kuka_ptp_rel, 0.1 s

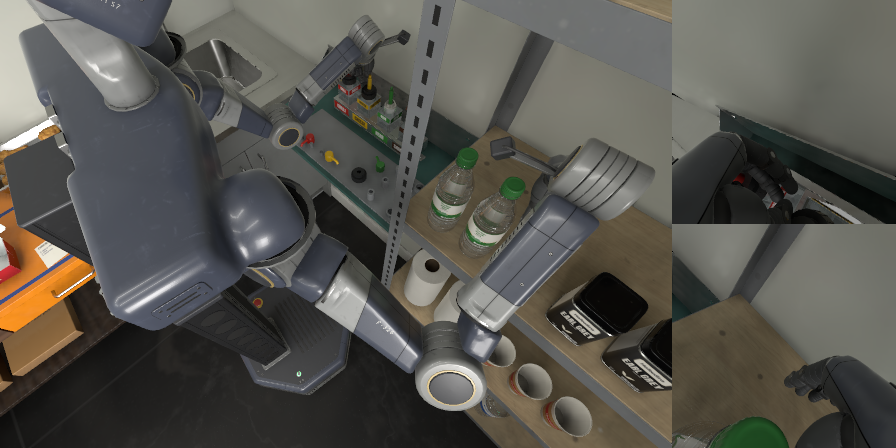R joints 63 69 -42 93 70 -99 -7, 493 -351 1232, 0 0 -100, 94 34 -1, 96, tips 15 -12 123, 21 106 124, 4 106 125, -13 107 122, -28 104 102. L joints -2 44 -4 72 -29 -101 61, 598 268 1047, 1 -7 -100, -42 -91 6, 2, tips 12 -50 120, 24 -67 126, 6 -68 125, -10 -40 66, -21 -40 59. Torso joints 716. Base. Camera 59 -432 1744, 23 43 -87, 82 -57 -7

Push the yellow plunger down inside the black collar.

R: PTP_REL {A1 -0.03, A2 0.02, A3 -0.01, A4 0.11, A5 -0.01, A6 -0.03, A7 0.12}
L: PTP_REL {A1 0.89, A2 -1.04, A3 -0.13, A4 1.92, A5 1.72, A6 1.58, A7 -3.99}
L: GRIP(5.8)
L: SET_thumb({thumb_x 0.2, thumb_y -1.9, thumb_z 0.0})
L: SET_index({index_x 0.0, index_y 1.8, index_z 0.0})
L: SET_middle({middle_x 0.0, middle_y 1.4, middle_z 0.0})
